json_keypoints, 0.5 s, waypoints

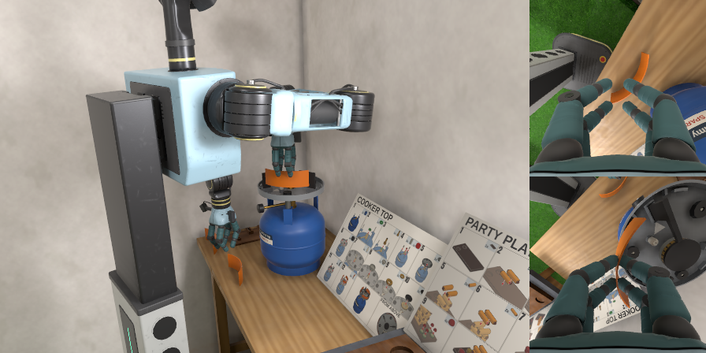R 374 63 1064, 0 0 -100, 77 64 -1, 0, tips 19 -5 131, 19 7 131, -19 5 131, -19 -7 130. L 225 199 822, 1 1 -100, 96 29 1, 14, tips 19 15 131, 19 -15 131, -19 -15 131, -19 15 131. Base. Camera -391 -957 1466, 53 79 -31, 82 -57 -5
{"right": {"points": [374.8, 63.2, 1183.8, 366.7, 56.4, 1063.9, 382.1, 69.1, 1063.8], "thumb": [18.8, -5.2, 130.8], "index": [18.6, 7.2, 131.2], "middle": [-18.6, 5.5, 131.0], "ring": [-18.6, -7.2, 130.5]}, "left": {"points": [224.0, 198.5, 942.0, 240.8, 204.1, 822.1, 208.4, 194.2, 821.9], "thumb": [18.6, 15.2, 131.2], "index": [18.6, -15.0, 131.3], "middle": [-18.6, -15.1, 131.3], "ring": [-18.6, 15.0, 130.9]}, "base": [0.0, 0.0, 0.000]}

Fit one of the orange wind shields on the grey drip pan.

{"right": {"points": [383.1, 68.3, 1173.8, 376.3, 61.6, 1053.8, 390.5, 75.7, 1053.9], "thumb": [18.6, 10.7, 122.3], "index": [18.6, -18.1, 116.5], "middle": [-18.6, -16.7, 117.6], "ring": [-18.6, 14.8, 118.1]}, "left": {"points": [223.2, 198.4, 941.3, 239.6, 203.2, 821.4, 207.8, 193.9, 821.3], "thumb": [18.6, 14.3, 131.4], "index": [18.6, -15.0, 131.2], "middle": [-18.6, -15.0, 131.4], "ring": [-18.6, 15.1, 130.8]}, "base": [0.1, -0.1, 0.000]}
